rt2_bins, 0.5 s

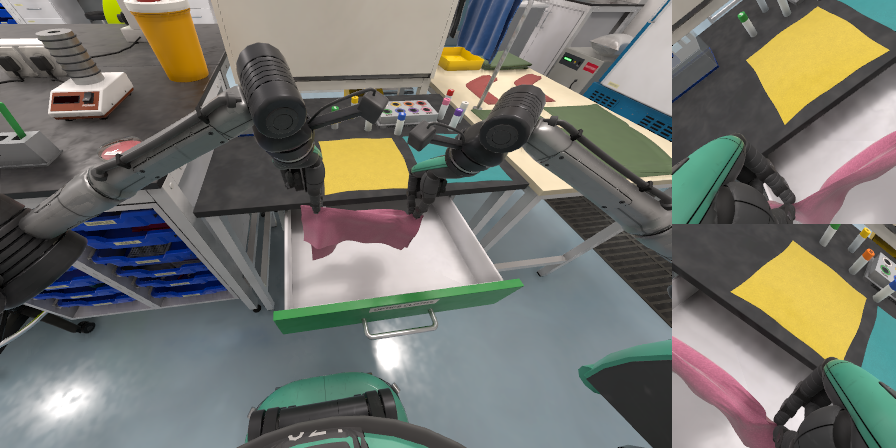R 432 -221 909, -28 9 -96, 96 5 -28, 0, tips 12 43 123, 16 56 125, 6 45 63, -10 43 56, -22 42 51. L 439 -24 947, -26 -10 -96, -97 6 26, 0, tips 11 -41 123, 17 -53 124, 6 -45 63, -10 -43 56, -22 -42 50. Base. Head -8 42. Camera 154 -12 1250, 61 -10 -78, -14 -99 2

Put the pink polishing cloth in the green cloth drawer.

0 103 117 98 127 136 128 255 128 128 128 128 128 128 128 128 128 128 128 128 128 128 128 103 116 100 130 137 128 255 128 128 128 128 128 128 128 128 128 128 128 128 128 128 128 128 128 128 128 128
